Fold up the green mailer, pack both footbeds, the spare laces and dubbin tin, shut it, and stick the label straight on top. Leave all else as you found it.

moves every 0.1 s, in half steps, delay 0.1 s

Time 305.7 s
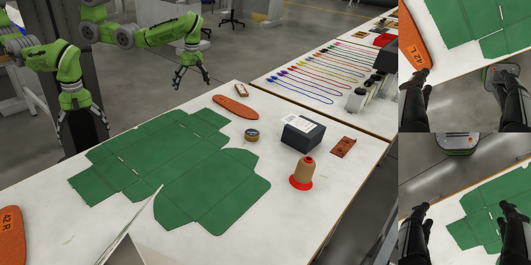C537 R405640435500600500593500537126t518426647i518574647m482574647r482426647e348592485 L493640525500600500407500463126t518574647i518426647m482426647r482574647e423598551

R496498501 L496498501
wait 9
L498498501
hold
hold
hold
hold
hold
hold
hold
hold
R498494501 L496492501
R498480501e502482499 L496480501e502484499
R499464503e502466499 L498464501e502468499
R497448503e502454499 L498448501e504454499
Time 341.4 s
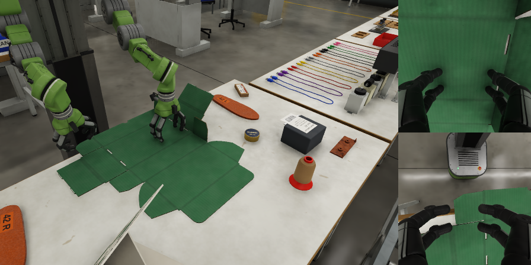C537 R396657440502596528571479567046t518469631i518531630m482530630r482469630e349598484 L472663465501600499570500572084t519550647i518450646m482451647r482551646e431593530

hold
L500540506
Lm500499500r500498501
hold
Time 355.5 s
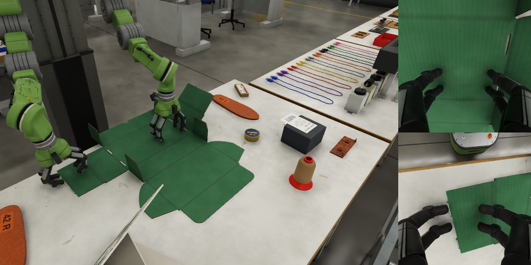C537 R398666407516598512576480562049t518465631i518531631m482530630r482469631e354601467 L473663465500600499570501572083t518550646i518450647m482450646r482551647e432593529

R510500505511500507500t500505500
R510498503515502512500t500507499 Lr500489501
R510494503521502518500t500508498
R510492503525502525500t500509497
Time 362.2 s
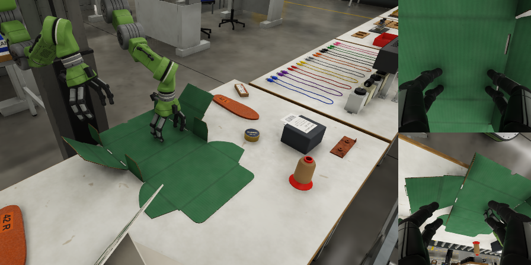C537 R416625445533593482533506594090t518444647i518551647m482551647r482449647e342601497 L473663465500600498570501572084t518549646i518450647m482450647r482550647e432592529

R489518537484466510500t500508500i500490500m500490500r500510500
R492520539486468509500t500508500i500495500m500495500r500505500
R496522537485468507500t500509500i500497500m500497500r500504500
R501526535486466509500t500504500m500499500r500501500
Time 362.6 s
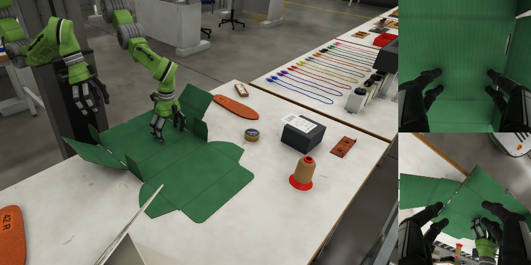C537 R413628453532593479509518598070t518454647i518539647m482540647r482460647e334602503 L473663465501600499570500572084t518549646i518450646m482450647r482550647e432592529

R509530533486466509500t500507499i500484498m500484498r500516498
R515534531486468509500t500501500i500499500m500499500r500501500 Li500506502
R519536530486468509500t500507499i500492499m500492499r500508499
R520538529484468510500t500501500i500507501m500507501r500493501
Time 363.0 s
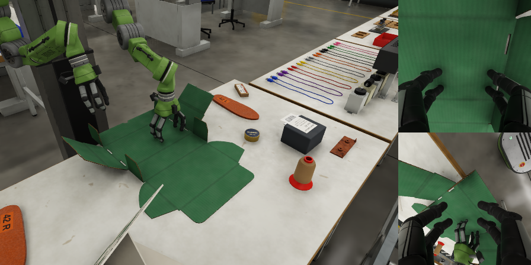C537 R413633461532592477485529595054t518461647i518531646m482531646r482469646e329603505 L473663465501600499570500572084t518549646i518450646m482450647r482550647e432592529

R522538526485466511500i500505500m500505500r500495500
R522536526487468511500
R522534526487468511500
R522536528487468511500
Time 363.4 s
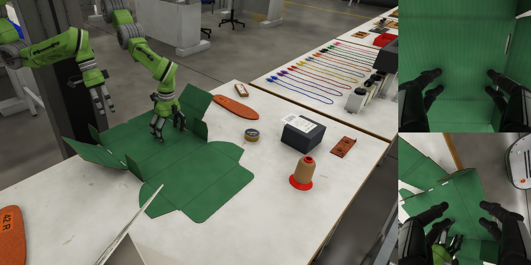C537 R416640468531592474462537585058t518462647i518537647m482537647r482463647e327604504 L473663465501600499570500572084t518549646i518450646m482450647r482550647e432592529

R522536528486468509500
R519540525486468509500 Lr500487501
R517546519488472508500
R514554510494482506500
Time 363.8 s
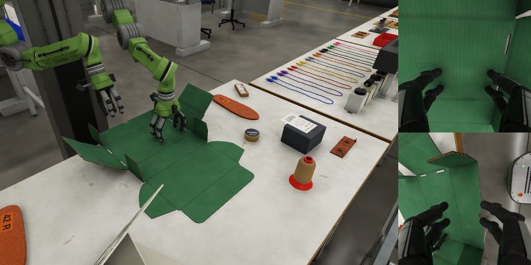C537 R419647474531591471441542569059t518462647i518538647m482538646r482462647e327605503 L473663465501600499570500572084t518549646i518450646m482450647r482550647e432592529

R511564502
R509570497
R511566490 Li500507503
R530542471
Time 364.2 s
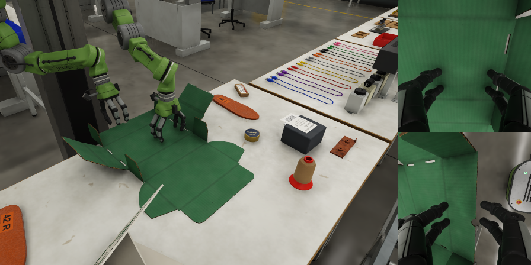C537 R421659476530591470435542563059t518462647i518538647m482538646r482462647e327608503 L473663465501600498570501572084t518549646i518449646m482450647r482550646e432592529

R545518453
R540502461 Li500507502
R519500481
R506488494 Lr500488502
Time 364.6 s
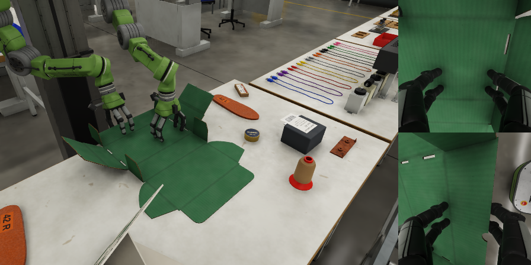C537 R427665470530591471435542563061t518462647i518539646m482539646r482462647e333610502 L473663465500600498570501572084t518549646i518449647m482450647r482550646e432592530

R504478494
R506468494i500497500m500497500
R510462492m500496500
R513458489504500505500i500496500
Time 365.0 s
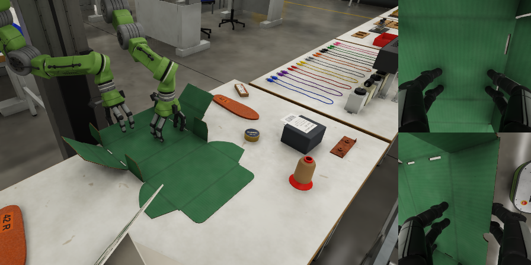C537 R427661470531591471435542563062t518462647i518540647m482540646r482462647e334609502 L473663465501600498570501572084t518550646i518450647m482450647r482550646e432592529

R518458483510500509500
R524462477512500511500m500496500
R529464473512500511500
R534468469511500513500i500496500
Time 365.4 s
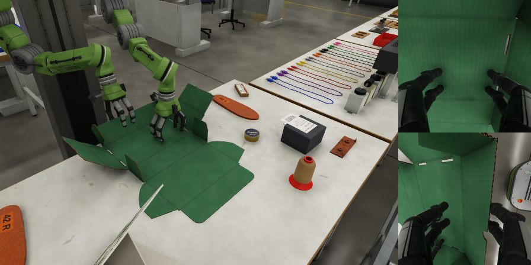C537 R430653467527593475434537565061t518462647i518539647m482540647r482462647e340607501 L473663465501600498570501572084t518550646i518450647m482450647r482550647e432592529

R536472464511500513500
R540480463513500513500i500494499m500494499
R538490464515500514500
R529518473517500518500i500493499m500493499 Li500507501
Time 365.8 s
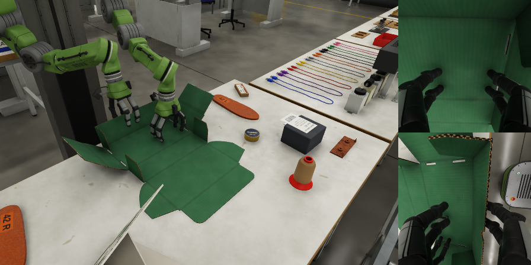C537 R435648462519596482431526567062t518462647i518541647m482541647r482462647e353603496 L473663465501600498569501572084t518550646i518450647m482450647r482550647e432592529

R516544486517500519500i500493499m500493499e550480474 Le497514503
R508562493517500519500m500493499
R506562494516500516500
R506558494512500511500i500494500m500494500
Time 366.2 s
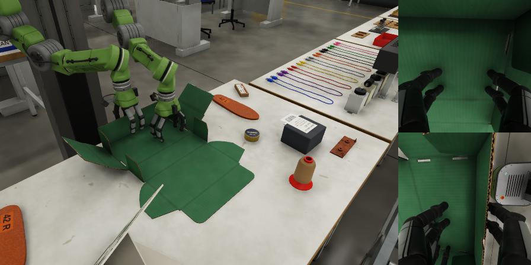C537 R438654459507600493428510569060t518462647i518538646m482538646r482462647e364599491 L473663465501600498569500572084t518550646i518450646m482450647r482550647e432593529

R508554491506502506500
R508552491504500505500
R504552492504500505500
R502540495 Li500508502
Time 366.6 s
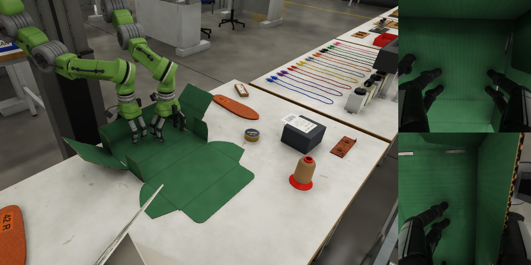C537 R439663459501600499428501570058t518462647i518536646m482536646r482463646e368600488 L473663465501600498569500572084t518550646i518450646m482450647r482550647e432593529

R499540498504500505500i500496500
Rt500498501m500495500r500497502 Lr500487501
Rt500497501i500496500r500496502
hold
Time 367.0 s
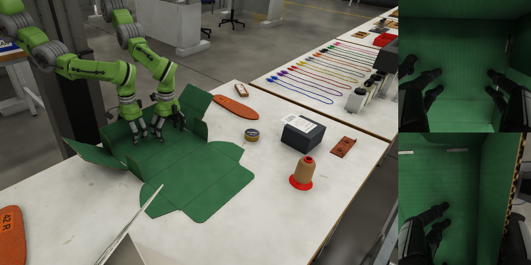C537 R439663458502600499429502570058t518464646i518538646m482538646r482464645e369600488 L473663465501600498569501572084t518550646i518450646m482450647r482550647e432593529

Rt500496501m500495500r500495502 L496536508t500498500i500507501m500503500r500491500
L496510508t500492501i500510501m500508500r500490500
Rt500495501r500494502 L498480507t500489500i500513500m500512500r500488500
L505448502t500490500i500512500m500512500r500488500
Rt500494502r500492503 L513426495i500512500m500512500r500488500
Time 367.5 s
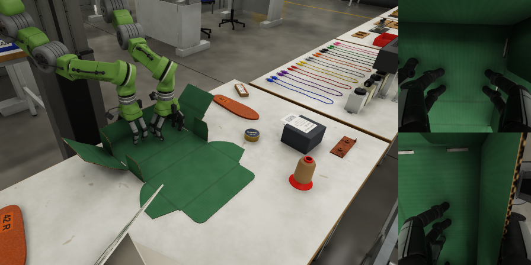C537 R440663458502600499429502570058t518465646i518539646m482539647r482465645e368600488 L472662466500600500569500572070t518543647i518457647m482457647r482542647e432593530

Rt500493502r500491503 L521432499494500494500t500492500i500511500m500512500r500489500
L534438501487500487500t500490500i500505500m500505500r500495500
Rt500492502r500490503 L547448503484500484500t500495500i500505500m500505500r500495500
Rm500494500r500489502 L557452500483500482500t500496500
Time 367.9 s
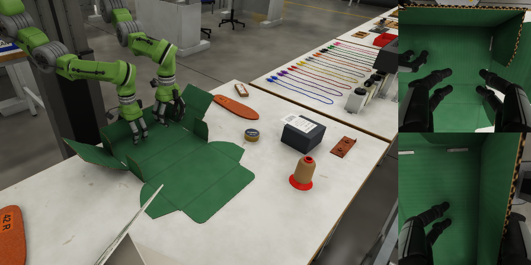C537 R440663458503600499429503570058t518464646i518538646m482538647r482465646e368600488 L475647466505600495569500572047t518532646i518469647m482470647r482531647e431591533

Rt501492501 L564466495486500484500t500493498i500513497m500513497r500487497
Rt501491501r500489502 L568480489489500487500t500498500i500501500m500501500r500499500
Rr500489503 L573498484493500492500
Ri500496501r500490502 L573512479
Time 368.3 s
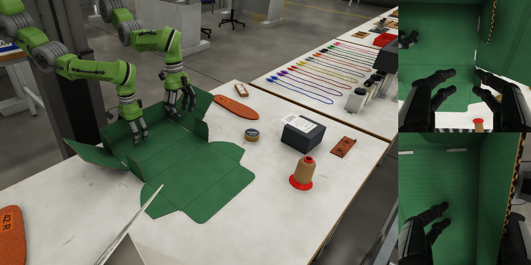C537 R440663458503600498429503570059t519462647i518537646m482537647r482463646e368600488 L487638466516597484569500572033t518526645i518477645m482477645r482523645e433591536

Ri500497501m500496500 L573520477
Rr500489502 L566524477
Rm500497500 L553532482
Rt500494500 L535538486501500502500
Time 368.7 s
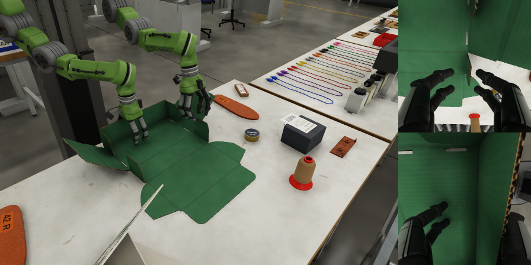C537 R440663458503600498429503570060t519461647i518537647m482536647r482462646e368600488 L501641463517597483569500572040t518528646i518472647m482472647r482527647e441587530

R494540500i500498500 L520546491
Rm500498499 L509548495503500501500
Rt499499500i500495500m500494499r500497502 L503552497503500503500
Rt500512498i500482497m500482496r500515498 L501548497
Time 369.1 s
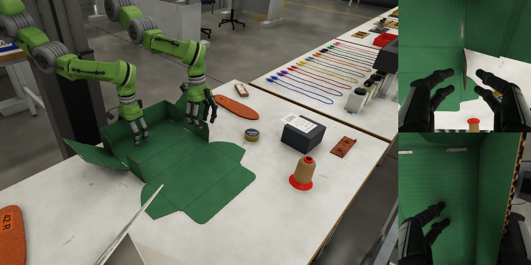C537 R440663458503600499428503570065t519457647i518538646m482537647r482463646e368600488 L506649461516597484569500572040t518528646i518472647m482472647r482528647e445586528

Rt500524495i500468491m500468491r500531492 L503530497
Rt500531493i500459486m500459486r500540487 L503514497
Rt500519497i500467491m500466490r500531492
Rt500508500i500484496m500484496r500500501
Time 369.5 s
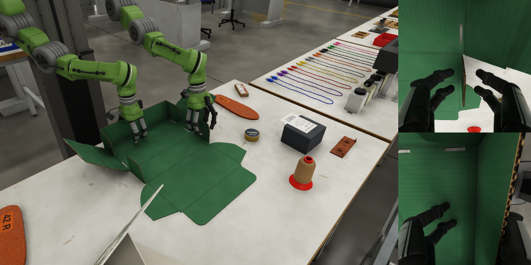C537 R440664458502600499428503570045t519467644i518528645m482528645r482486641e368600488 L506655461515598485569501572040t518528646i518472647m482472647r482528647e446586527

Rt500499502i500496499m500497499r500482507
Rt500495503i500501501m500501501r500479508
Rt500493503i500504501m500504501r500483505 L501504496
Rt500491503i500505501m500506501r500487503 L501506496e501506497
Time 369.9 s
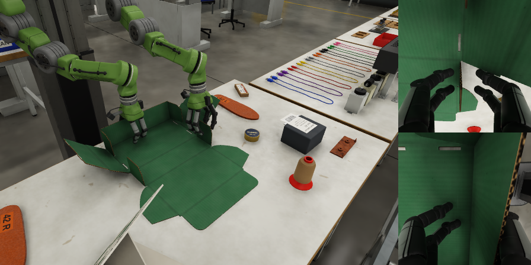C537 R441664458502600498428503570036t519472643i518524644m482523644r482483642e368600488 L506655461515598485569501572040t518528646i518472647m482472647r482528647e446586527

Rt500490503i500507501m500507501r500486503
Rt500489504i500507502m500508502r500486504 L499502498
Rt500489503i500507502r500487503
Rt500488503i500507502m500507502r500487503
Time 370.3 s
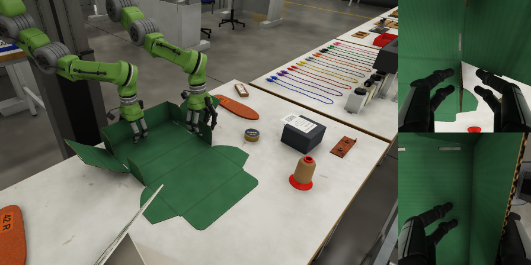C537 R441664458502600498428503570040t519471643i518527645m482526645r482478643e369600488 L506655461515598485569501572040t518528646i518472647m482472647r482528647e446587527

Lm500510501r500491502
Rt500488503i500507502m500507502r500488503 Lm500519494r500481494
Lm500519494r500481494
Lm500519493r500481493
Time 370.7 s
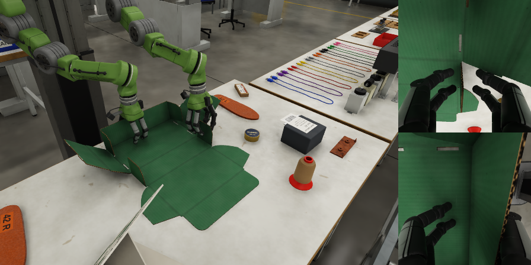C537 R441664458502600498428503570043t519470644i518529645m482528645r482474644e369600488 L506655461515598485569501572040t518528646i518472647m482480646r482520647e446587527

Ri500507501m500507501 Lm500515494r500485494
Lm500514494r500485494
Lm500516492r500484491
hold
hold
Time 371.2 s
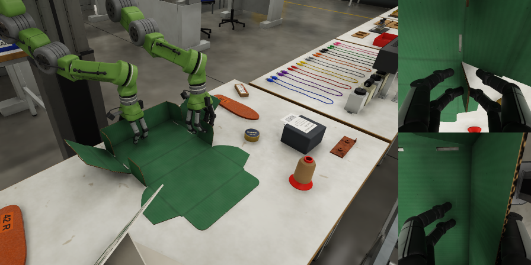C537 R441663458502600499428502570046t519469644i518531645m482530645r482474644e369600488 L506655461515598485569501572040t518528646i518472647m482493642r482507642e446587527

Rt500489502
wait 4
L500502500
hold
hold
L497494503
L491488510503500501500
L484482514
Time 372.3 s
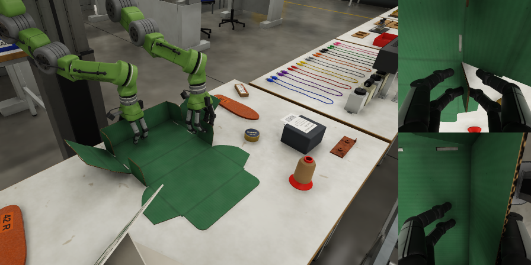C537 R441663458502600499428502570047t518468644i518532645m482531645r482473644e369600488 L506655461515598485570501572040t518528646i518472647m482493642r482507642e445587527

L480476515503498501500
L473472520
L470474525503500501500
L464480531
